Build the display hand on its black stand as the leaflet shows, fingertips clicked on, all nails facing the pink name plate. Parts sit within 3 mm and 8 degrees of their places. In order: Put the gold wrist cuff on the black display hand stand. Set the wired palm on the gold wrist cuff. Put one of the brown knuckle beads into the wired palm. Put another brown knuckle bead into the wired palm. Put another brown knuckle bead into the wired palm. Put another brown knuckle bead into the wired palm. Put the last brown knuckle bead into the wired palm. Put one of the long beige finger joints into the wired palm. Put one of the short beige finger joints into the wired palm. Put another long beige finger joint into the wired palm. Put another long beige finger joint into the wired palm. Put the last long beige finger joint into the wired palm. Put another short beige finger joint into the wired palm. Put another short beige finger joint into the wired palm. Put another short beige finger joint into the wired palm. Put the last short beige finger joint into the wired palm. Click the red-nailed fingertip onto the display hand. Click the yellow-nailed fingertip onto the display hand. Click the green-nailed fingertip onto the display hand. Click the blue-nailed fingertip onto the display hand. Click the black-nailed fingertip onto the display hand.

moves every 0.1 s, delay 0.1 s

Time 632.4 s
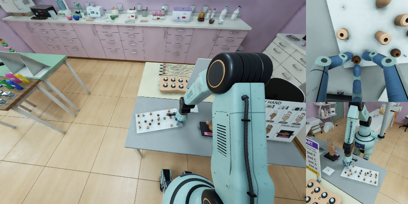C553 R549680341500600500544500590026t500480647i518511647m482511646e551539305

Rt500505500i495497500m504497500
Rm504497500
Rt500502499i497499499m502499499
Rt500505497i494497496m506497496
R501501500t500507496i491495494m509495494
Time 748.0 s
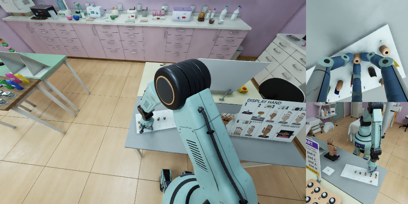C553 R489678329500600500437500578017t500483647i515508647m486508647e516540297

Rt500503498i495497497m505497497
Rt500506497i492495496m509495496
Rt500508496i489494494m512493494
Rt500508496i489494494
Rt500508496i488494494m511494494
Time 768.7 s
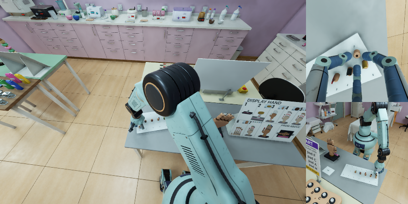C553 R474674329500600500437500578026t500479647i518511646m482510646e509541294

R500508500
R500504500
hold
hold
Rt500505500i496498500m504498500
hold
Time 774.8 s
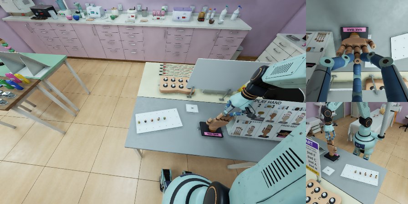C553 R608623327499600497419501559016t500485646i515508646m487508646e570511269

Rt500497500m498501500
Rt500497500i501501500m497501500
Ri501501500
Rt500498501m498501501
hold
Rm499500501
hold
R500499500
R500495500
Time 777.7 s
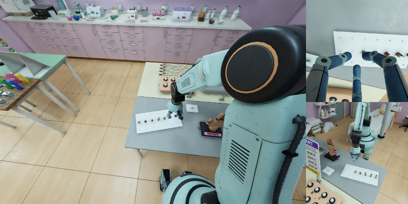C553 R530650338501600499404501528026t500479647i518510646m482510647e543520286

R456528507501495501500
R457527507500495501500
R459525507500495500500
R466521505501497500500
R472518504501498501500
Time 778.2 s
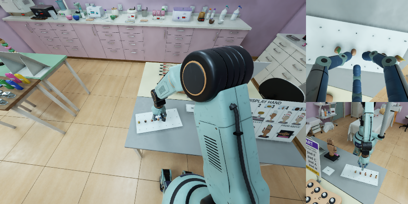C553 R506664342501600499402501519026t500479647i518510646m482510647e529533296

R482511503
R490507502
R495503501
hold
hold
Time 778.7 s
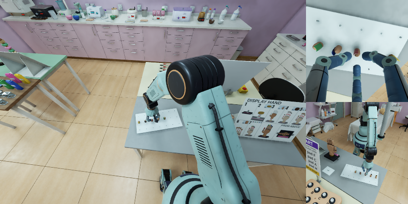C553 R497670343500600500401500517026t500479647i518510646m482510647e523538299

hold
R501505500500501500500
R501511501500502500500
R500517501500502500500
R500519500
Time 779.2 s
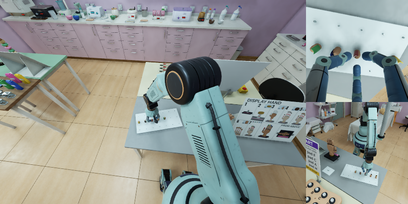C553 R497674344500600500402500519026t500479647i518510646m482510647e523540300

R500516500
R500510500
R500505500
R500502500
hold
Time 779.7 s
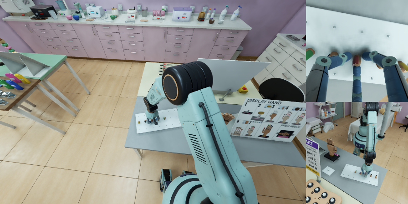C553 R497680344500600500402500519026t500479647i518510646m482510647e521545303

Rt500506500i496498500m505497500
hold
Rt500506500m505497500
Rt500504500i496498501m504498500
Rt500501499i498499500m501500499
Rt500505497i495497497m507496496
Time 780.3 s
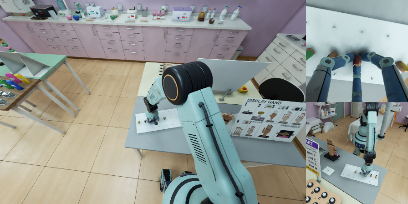C553 R497680344500600500402500519016t500485647i515508647m486508647e521545303

Rt500508496i490495494m511493494
Rt500508496m511493494
Rt500509496i489494494m512493494
Rm512493493
hold
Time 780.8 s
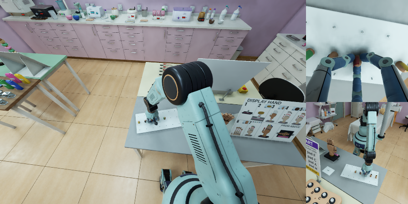C553 R497680344500600500402500519013t500486646i513507646m488507646e521545303

hold
R500495500
R502489500
R508481499500502500500
R517476497500504500500
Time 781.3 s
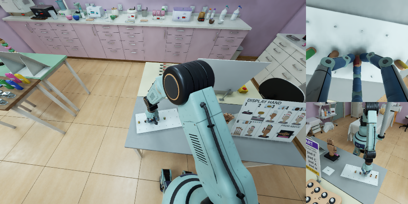C553 R497678344500600500402500519012t500486646i513507646m488507646e522543302

R530474495500507500500
R541475493500510500500
R546475492500512500500t500509496i488494493m512492493
R546475492499513500500t500510495i487493492m513491492
R547475492499515499500t500512494i485492491m515490490
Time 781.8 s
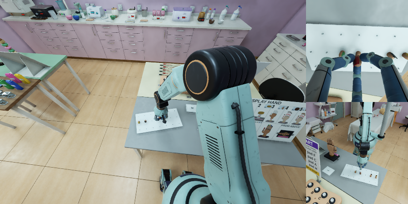C553 R512665341500600501405499531012t500486646i513507646m488507646e534530295

R546476493500516499500i485492491m516490490
R547475492500516499500t500513494i484492491
R547475492499517499500
R546476493499517499500
R547475493500517499500
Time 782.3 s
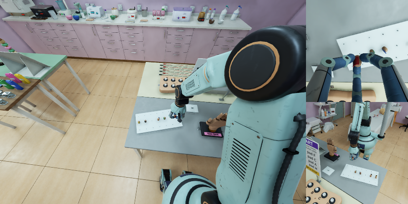C553 R540651337500600500420500560012t500487646i513507645m488507646e548519285

R547476492500517500500
R547478492499516500500t500512494i485492492
R550481492499516499500
R551484493500515499500
R550488492500513499500t500511494i486492492m515490491
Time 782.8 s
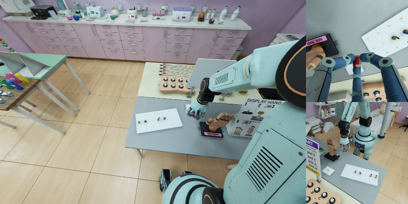C553 R566638332499600500442499582012t500487646i513507646m488507646e558512274

R548491492500511499500
R542495493499508499500
R533498495499506499500
R522500497
R513501498500501499500
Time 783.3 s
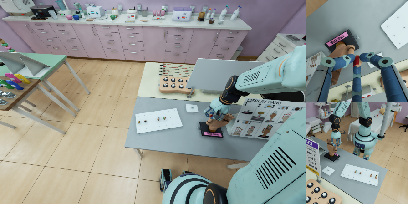C553 R590634328499600500458500591012t500487646i513507646m488507646e565512271

R506500499
hold
hold
hold
R500501500500501500500
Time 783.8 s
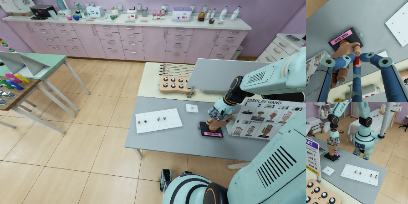C553 R594634328500600500459500591012t500487646i513507646m488507646e566512271

R500502500501502500500
R500504500501504501500
R501504499501505501500
R501505499
R500505500500502500500
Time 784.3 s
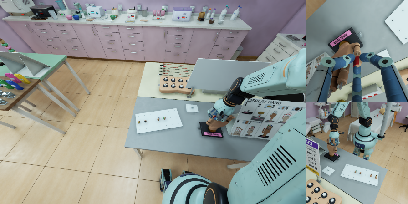C553 R594635328499600501465498593012t500487646i513507646m488507646e567512272

R500504500
R500504500
R500504500
R500503500
R500503500
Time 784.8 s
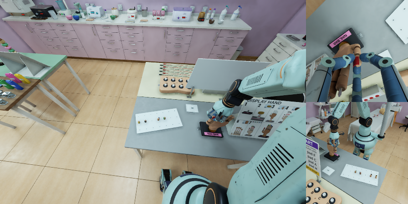C553 R594638328499600501466499594012t500487646i513507646m488507646e567513273

R500503500t500507497i490495495m510493495
Rt500508496i489495494m511493494
Rt500509496i487494493m513492493
R500500500t500511495i486493492m515491491
hold
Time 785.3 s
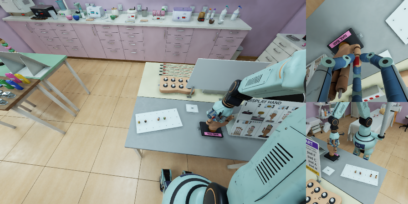C553 R594638328499600501466499594012t500487646i513508645m488507646e568513273

hold
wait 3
R501501500t500507497i491495495m510493494
R501503500
R501505500501500501500
R501506500t500508495i489494494m512492493
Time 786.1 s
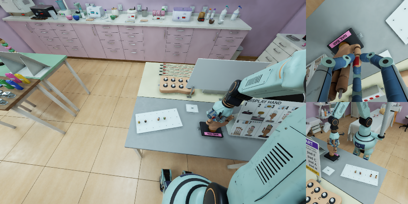C553 R594639328499600502466498594012t500487646i513508645m488507646e568513274

R501507500t500510495i486493493m514491492
R501508500t500511494i485492492m515490491
R501509500t500513494i483491491m517489489
R501509500t500513493i482491490m518488488
R501508500
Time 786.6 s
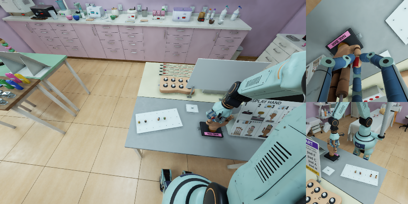C553 R594641328498600502466497594012t500488645i513507645m488507646e569514275

hold
hold
hold
R501500501
hold
hold
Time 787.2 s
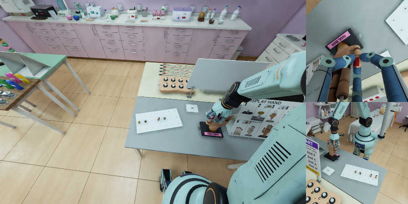C553 R594641328498600502466497594011t500488645i514507645m488507646e569514275

hold
R500500500
Ri481492489
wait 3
Rt500507497i490496496m510494495
Rt500499500i499500500m501500500
Rt500498500i502501500m498501500
Rt500496500i503502500m497502500
Ri503502499m497501499
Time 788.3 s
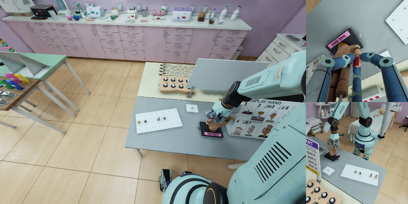C553 R594640328499600502466497594015t500486646i515508646m487508646e568514275

Rm498501500
Rt500498500i500501500m498501500
Rt500498500i500500501m498501500
R500499500t500497500i500500501m498501500
R501497499t500497501i501500501m498501501
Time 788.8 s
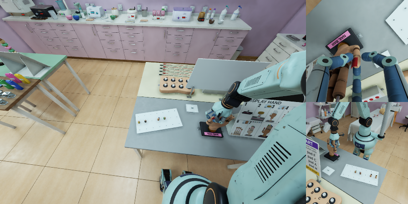C553 R594640328499600502466497594022t500482646i517510645m484509646e568514275

R501490499i501501501
R500478500
R495475501500499500500
R487484501500498500500
R477497502500497500500i501500500
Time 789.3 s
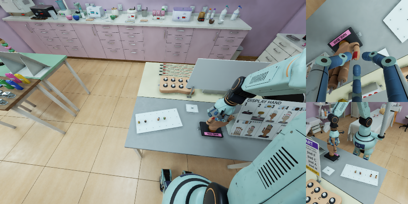C553 R594634328499600502466497594026t500479647i518510646m482510647e566511270

R466507504500495500500
R457513505500493500500
R451517504499492500500
R449517505500491500500
R449517505500489500500
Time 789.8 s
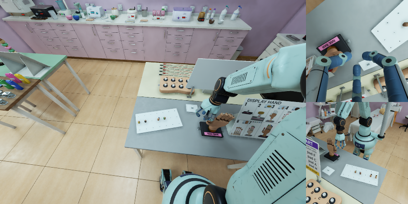C553 R577635330499600502457498590027t500479647i519510647m481510647e560511271

R449517505500488500500
R449517505500488501500
R449517505500488501500
R449517505500487501500
R449518505500487501500
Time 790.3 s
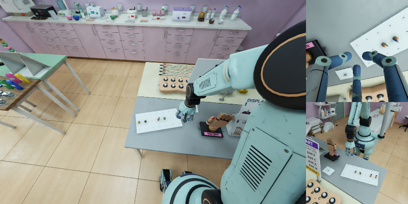C553 R549645332500600501439499579027t500479647i519511647m481510647e551515279

R450517505500487501500
R450517506500487501500
R449518505500487500500
R448518505500487500500
R449517505500488501500
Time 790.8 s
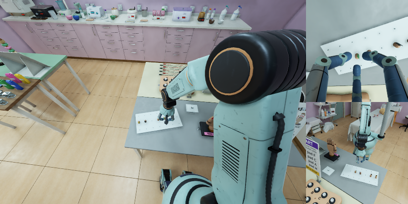C553 R521654335500600501422500562027t500479647i519511647m481510647e537523288

R450517505500489501500
R450517505500489501500
R451517505500490501500
R451517505500491501500
R456515505500493501500
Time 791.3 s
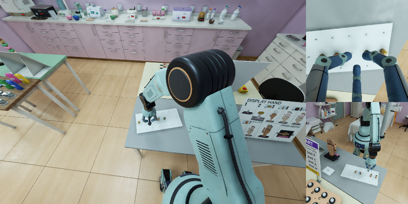C553 R490664338500600500409500542027t500479647i519511647m481510647e521534294

R463512504501495501500
R474509503501497501500
R483506502500498500500
R491503501
R497501500
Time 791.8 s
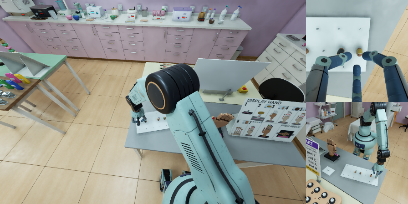C553 R472670339500600500406500534027t500479647i519511647m481510647e510543296

hold
hold
R500502500500496501500
R499504500500492501500
R499506501500488500500
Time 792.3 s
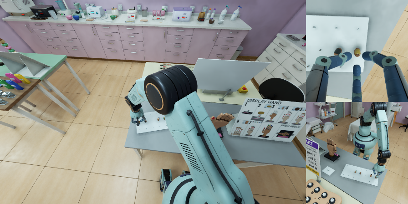C553 R471671339499600500405499530027t500479647i519511647m481510647e510544296

R499508501501486500500
R500513500501489500500
R501518499500495500500
R500516500
R500511500
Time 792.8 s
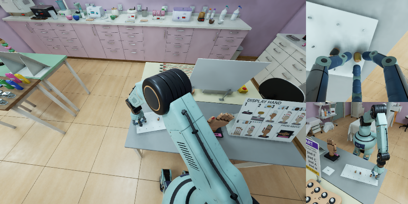C553 R471678339499600500401499513027t500479647i519511647m481510647e508548298

hold
hold
R500500500t500505500i496498500m505498500
R500501500
Rt500505500i496498500m505497500
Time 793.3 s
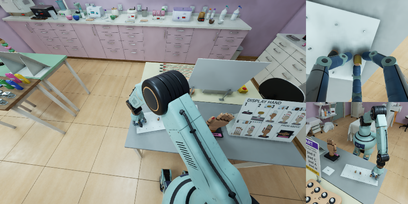C553 R471680339499600500401499513023t500481647i517510647m483510647e508550299

Rt500505500i496498500m504497500
Rt500501499i499499499m502499499
Rt500507497i491495496m509495495
Rt500512494i485491491m515491491
Rt500514493i482490490m517490490
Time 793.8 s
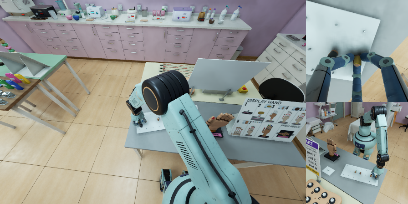C553 R471680339499600500401499513014t500485646i514508646m488507646e508550299

Ri483490490m517491490
Rm515491490
Rt500511494i488491492m511493493
R500499500t500509496i491492495m508494495
R500495500
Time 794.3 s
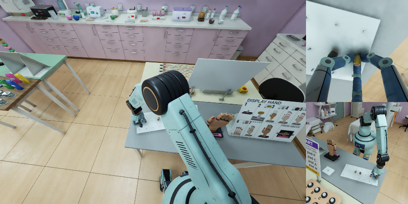C553 R471680339499600500401499513012t500486646i512508646m489507646e508550299

R501489500
R507482499
R516476498500501500500
R529475497500502500500
R540476496500503500500m507494496
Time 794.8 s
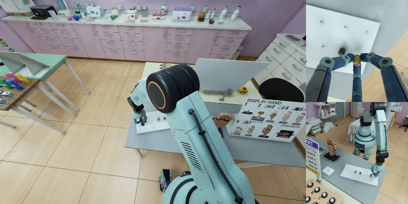C553 R476671339499600501401499514012t500485646i513508646m489507646e511543297

R546476496499504500500
R546476496499504499500t500510495i490491494m508494495
R546476495500504499500t500511494i488490492m510493494
R546476495500505499500t500513494i487489492m511492493
R547476495499506499500t500513493i487489491
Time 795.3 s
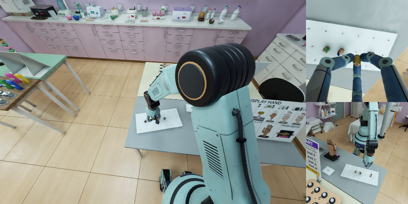C553 R501658336499600501402499522012t500485646i513508646m489506646e527528291

R546477496499506499500m512491492
R546476496500506500500
R546476495500506500500t500514493i486489491
R547476495499506499500i486488490
R547477495499506499500
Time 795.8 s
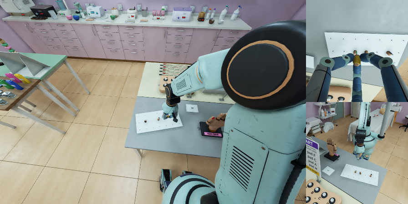C553 R524646334498600501405498532012t500485646i513507646m490506645e542517281

R547476496500506499500
R547476496500506499500
R547476496499506499500
R546476496499506499500
R546476496500506499500
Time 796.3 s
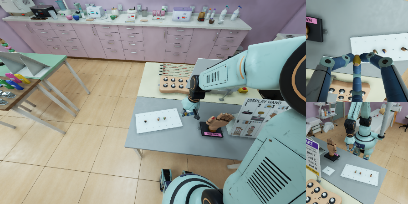C553 R552632332499600500410499543012t500485646i513507645m490506645e553510270

R546477496500506499500
R547478496499506499500t500515492i486488490m512490492
R548479496499505499500
R549482496500505499500
R550485496500505499500i486487490
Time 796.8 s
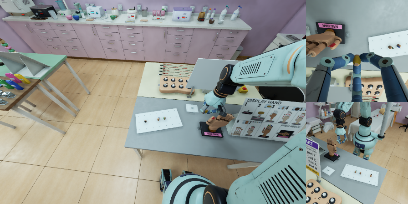C553 R578620329499600500415499552012t500485646i513507645m490506645e558507262

R550489496499504499500m511490492
R547493496499503499500
R541496497500503499500
R532498497
R522500498
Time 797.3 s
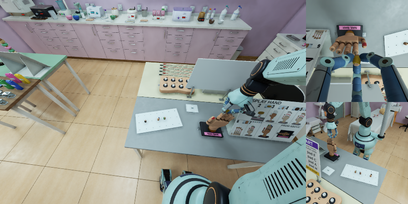C553 R602615327499600500419499558012t500485646i513507645m490506645e564508263

R513500499
R506500500
hold
hold
hold
Rm510490493
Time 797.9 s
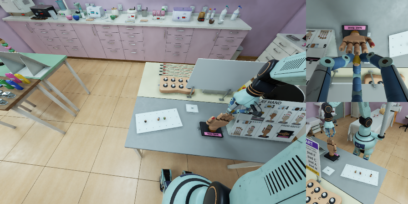C553 R607615326500600500419500558012t500485646i513507645m490506645e567509264

hold
R500501500
R500502501499499499500
R500504501498497498500
R500504502498496498500
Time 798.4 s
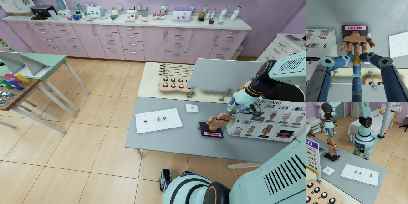C553 R607616327501600499418501557012t500485646i513507645m490506645e567509264

R500504501498497498500
R499504500
R499505500
R500504500
R500504500t501516491i487486490m509490494
